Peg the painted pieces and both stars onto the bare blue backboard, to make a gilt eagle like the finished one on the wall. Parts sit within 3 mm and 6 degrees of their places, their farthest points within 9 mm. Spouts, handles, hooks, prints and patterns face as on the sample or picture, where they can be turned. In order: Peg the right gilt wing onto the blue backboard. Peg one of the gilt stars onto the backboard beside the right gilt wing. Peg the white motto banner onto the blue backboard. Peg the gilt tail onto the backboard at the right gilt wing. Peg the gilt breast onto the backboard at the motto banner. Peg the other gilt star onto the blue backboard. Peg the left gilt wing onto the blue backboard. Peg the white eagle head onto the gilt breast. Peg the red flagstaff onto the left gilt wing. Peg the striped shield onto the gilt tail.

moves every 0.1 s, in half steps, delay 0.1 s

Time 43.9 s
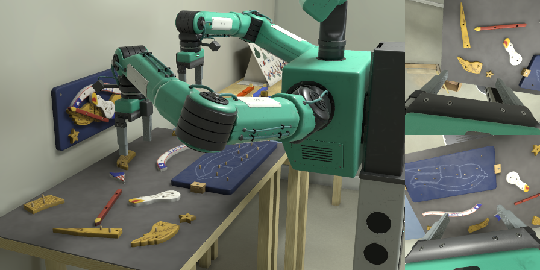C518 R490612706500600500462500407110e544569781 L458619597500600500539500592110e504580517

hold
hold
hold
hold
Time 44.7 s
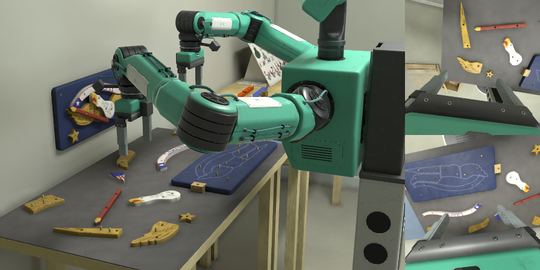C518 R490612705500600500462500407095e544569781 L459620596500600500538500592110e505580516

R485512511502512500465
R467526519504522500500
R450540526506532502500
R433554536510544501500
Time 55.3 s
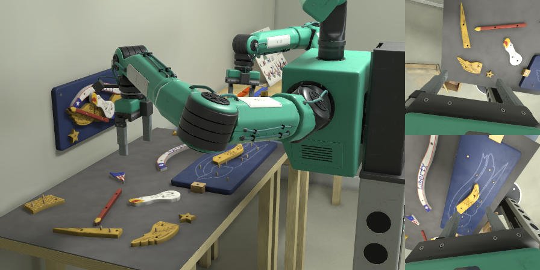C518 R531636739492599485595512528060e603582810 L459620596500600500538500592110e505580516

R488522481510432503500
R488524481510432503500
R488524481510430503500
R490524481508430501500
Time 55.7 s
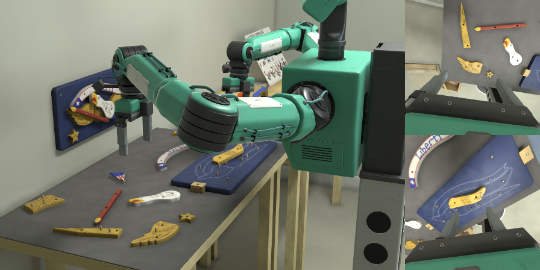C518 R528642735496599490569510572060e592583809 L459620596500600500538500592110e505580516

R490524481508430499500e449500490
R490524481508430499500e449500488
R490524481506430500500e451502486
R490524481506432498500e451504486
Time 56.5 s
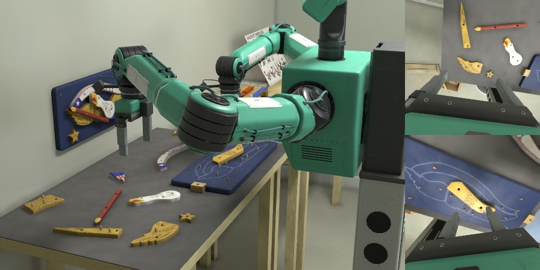C518 R523652727504600500473501596060e571584803 L459620596500600500538500592110e505580516

R491530483502434494500
R493540485502446494500
R495548490502460496500
R498546494500478498500
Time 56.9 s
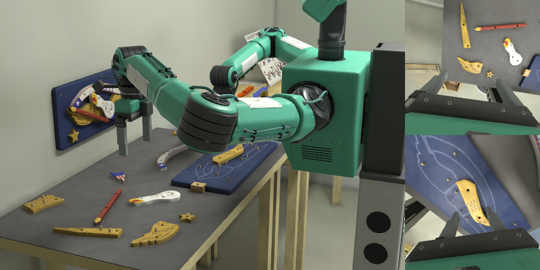C518 R521660723508600505435502576060e563588799 L459620596500600500538500592110e505580516

R502534498498492500500
R502518500
hold
hold
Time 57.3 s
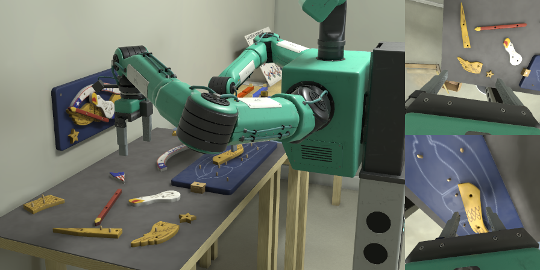C518 R520667723508600504430503571060e562591799 L459620596500600500538500592110e505580516

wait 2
R504498502
hold
R502498502
hold
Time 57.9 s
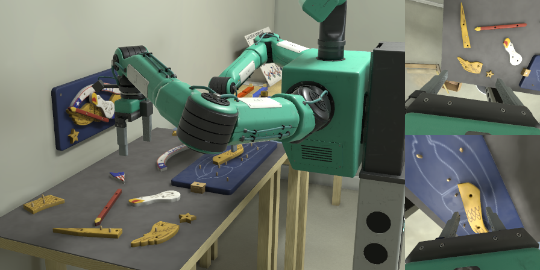C518 R520666723508600504430502571060e562591799 L459620596500600500538500592110e505580516

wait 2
R502500502502500500490
R502506502502500502500
R502510500
R504512500500500502500e496500496
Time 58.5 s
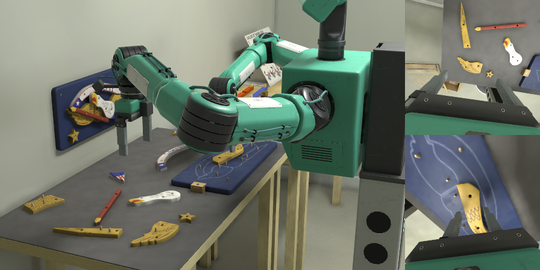C518 R520668723507600505430501571050e561592799 L459620596500600500538500592110e505580516

R504510502
R502510502
R502510502
R502510500
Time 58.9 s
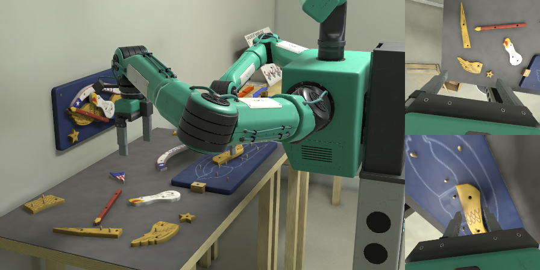C518 R520670723507600505430501571050e561592799 L459620596500600500538500592110e505580516

R502510502500500502500
R504510502
R504512502
R504510500
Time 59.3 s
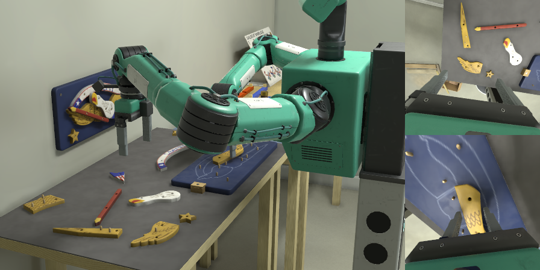C518 R521673723506600506430500571050e561594799 L459620596500600500538500592110e505580516

hold
R502500502
hold
hold
R502498500500500500460
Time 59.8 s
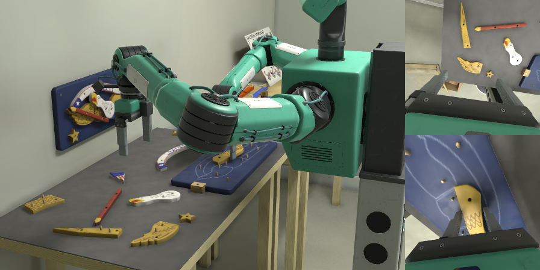C518 R521673723506600506430500571050e561594799 L459620596500600500538500592110e505580516

R502498500500500500460
R502500500500500500460
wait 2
R502498502500500500490
R502494502500500500490
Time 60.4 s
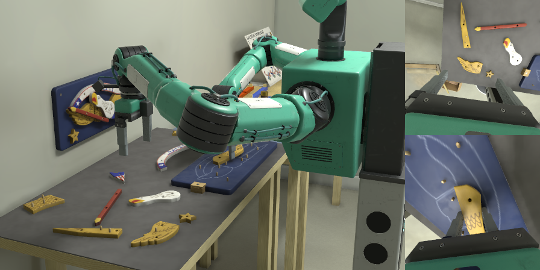C518 R521674723506600506430501571041e561594799 L459620596500600500538500592110e505580516

R502484500500500500490
R504470502
R506446505
R514432519498496502500
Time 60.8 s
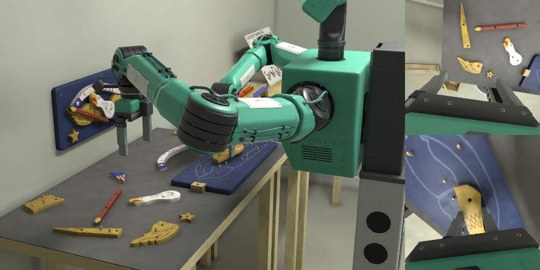C518 R521669723507600506430501571041e562591799 L459620596500600500538500592110e505580516

R532440548496488504500
R550460576494482504500e620490550
R561484589492480505500e642504549
R559508584494482504500e635516537
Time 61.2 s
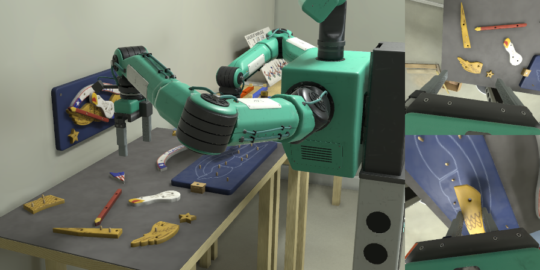C518 R528658735503600503423501564041e586588808 L459620596500600500538500592110e505580516

R541534561496486504500
R523548536498490502500
R509542515
R504528504
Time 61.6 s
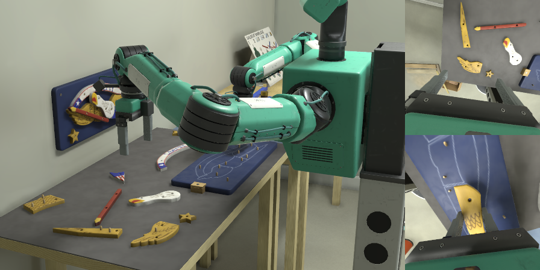C518 R536666746500600500418501557041e600594811 L459619596500600500538500592110e505581516

R502512500
hold
hold
hold
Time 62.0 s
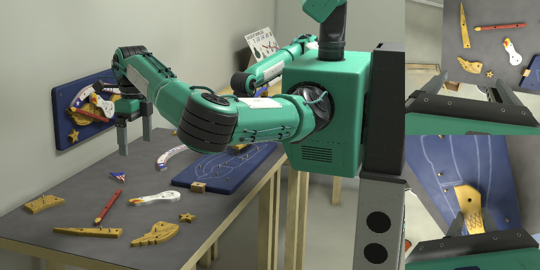C518 R536668746500600500418500557041e600595811 L459620596500600500538500592110e505581516

R502500498
R506502496
R510504495
R508506495
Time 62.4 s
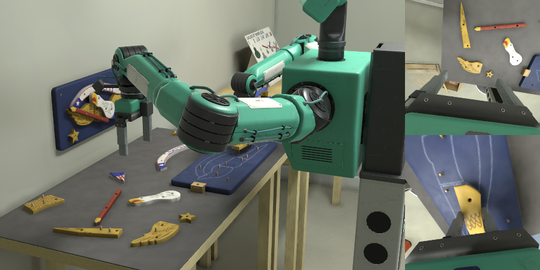C518 R536669745500600500418500557041e600595811 L459620596500600500538500592110e505581516

R504508498
R502510498
R502510500
R504510500
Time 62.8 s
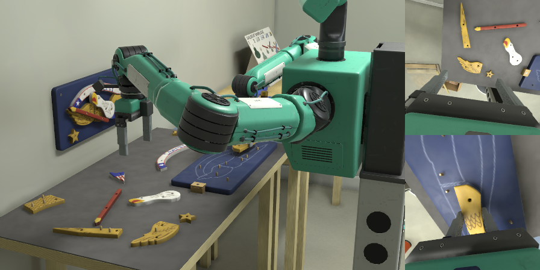C518 R537671745501600500418500557041e599596811 L459620596500600500538500592110e505581516

R502510500
R502508500
R502508500
R502510500
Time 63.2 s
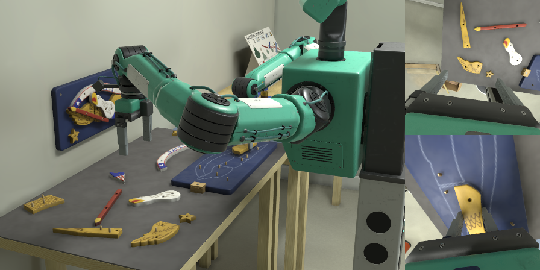C518 R537673745500600500418500557041e599597811 L459620596500600500538500592110e505581516

R502512502
R502512502
R504512502
R504514500
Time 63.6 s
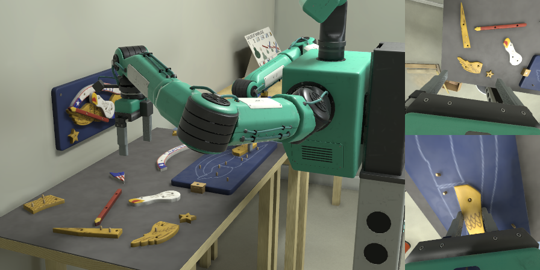C518 R537675745500600500418500557041e599597811 L459620596500600500538500592110e505581516

R504514500
hold
hold
R504506500
R504500500502502500510
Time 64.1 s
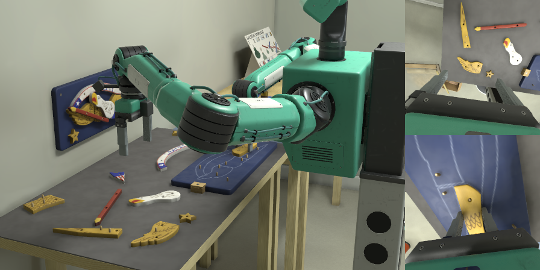C518 R537675745500600500418500557041e599598811 L459620596500600500538500592110e505581516

R504498500
hold
hold
hold
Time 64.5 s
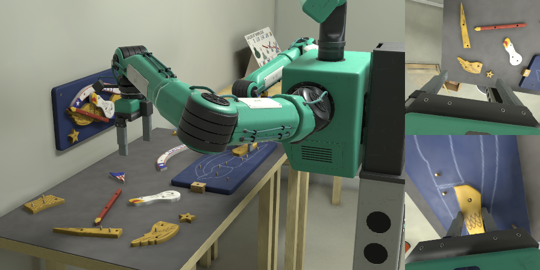C518 R537675745500600500418500557041e599598811 L459620596500600500538500592110e505581516

hold
R502498500500500500500
hold
R500496502
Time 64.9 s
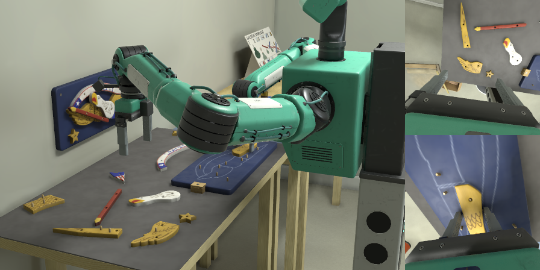C518 R537675745500600500418500557051e599598811 L459620596500600500538500592110e505581516

R502486502e498488498
R502476500
R495478492
R489488487
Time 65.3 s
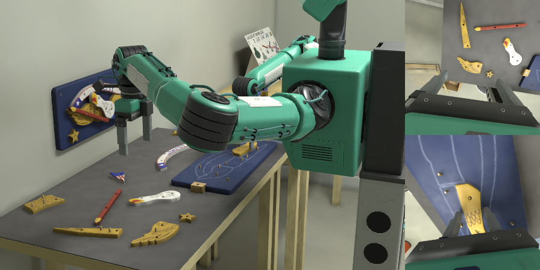C518 R537671745500600500418500557051e598595811 L459620596500600500538500592110e505580516

R491494489
hold
hold
R502500502500500502460
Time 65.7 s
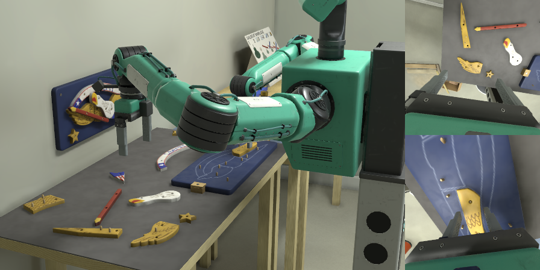C518 R535671743500600500418500557051e596595811 L459620596500600500538500592110e505580516

R502500500500500502460
R502500500500500500460
R502498500500500500474
hold
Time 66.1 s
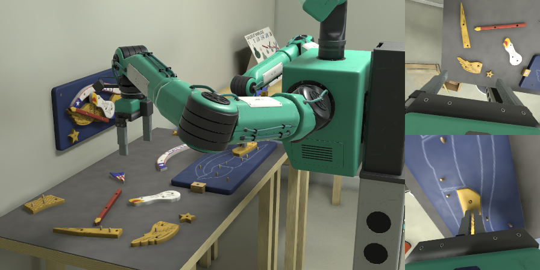C518 R535671743500600500418500557000e596595811 L459620596500600500538500592110e505580516

hold
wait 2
R502502500
R502506500
R502508500
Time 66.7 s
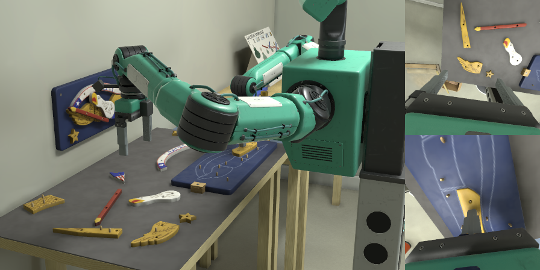C518 R535671743500600500418500557000e596595811 L459620596500600500538500592110e505580516

R502508500
R502510500
R502510500
R502512500
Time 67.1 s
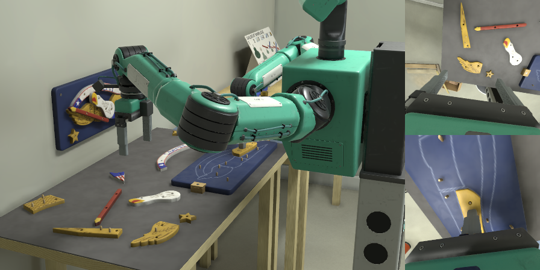C518 R535673743500600500418500557000e596596811 L459620596500600500538500592110e505580516

R502516500
R502518500
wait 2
R502508500
R502498500
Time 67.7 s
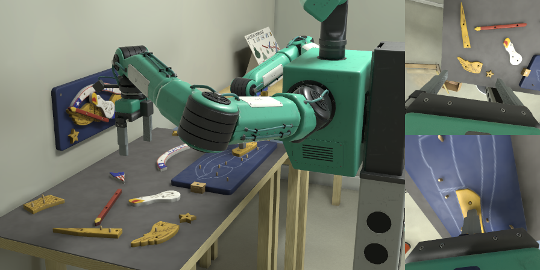C518 R535673743500600500418500557000e596596811 L459620596500600500538500592110e505580516

R502496500
R504494500500500500500
R504484500
R500468502
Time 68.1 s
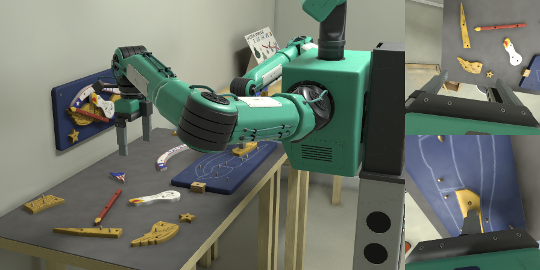C518 R535672743500600500418500557000e596596811 L459620596500600500538500592110e505580516

R489446513
R472434530e506468498
R446448555
R424470576500502500540
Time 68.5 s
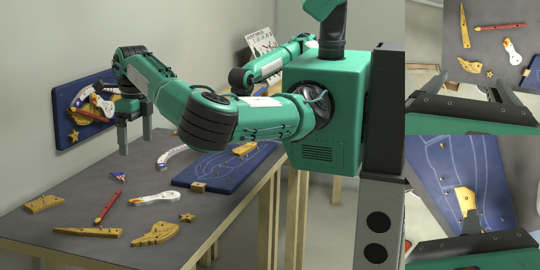C518 R531661748500600500418500557000e598591811 L459619596500600500538500592110e505580516

R413488587500502500540
R411496591500500500540
R411500591500500500539e463494493
R413500591
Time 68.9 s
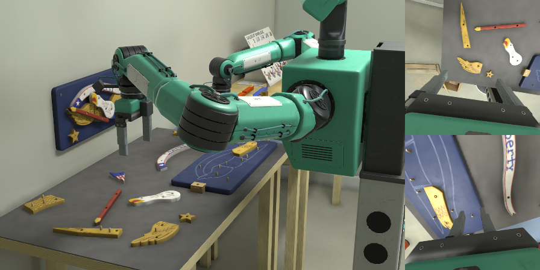C518 R512659766501600500418501558052e593590810 L459620596500600500538500592110e505580516

R411496591
R411498591500502502500
R411500591
R411502589e428504478
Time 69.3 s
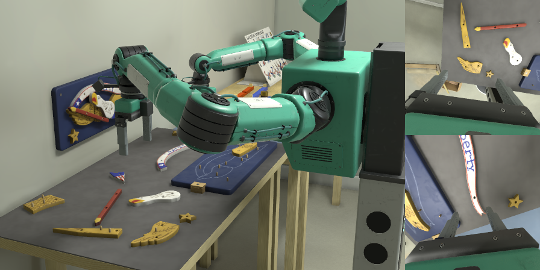C518 R493659786500600499419501559062e582591807 L459620596500600500538500592110e505580516

R415510585e422504472
R422522579
R441546561502502502500
R461564539
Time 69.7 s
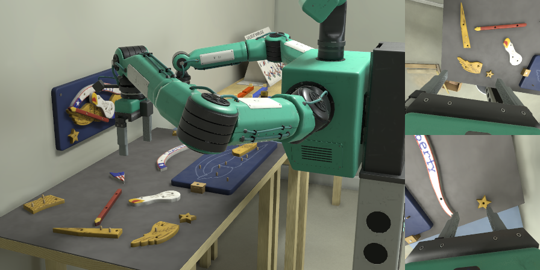C518 R476662804500600499419501559062e567594802 L459620596500600500538500592110e505581516

R484560519
R496542506
R502518500
hold
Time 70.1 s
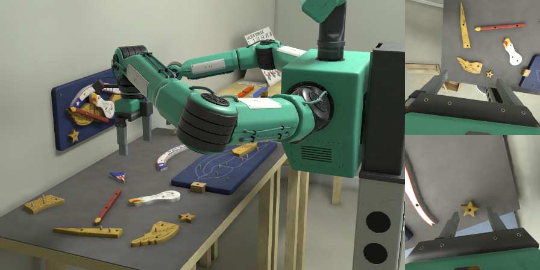C518 R472673808500600500419500559062e564598800 L459620596500600500538500592110e505581516

R502500500500500500500
hold
hold
R506512502500500500495
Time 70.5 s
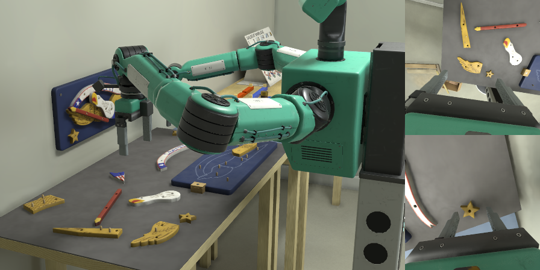C518 R472673808500600500419500559062e563599800 L459620596500600500538500592110e505581516

R510524501500498500500
R510532501
R506528500
R504518500
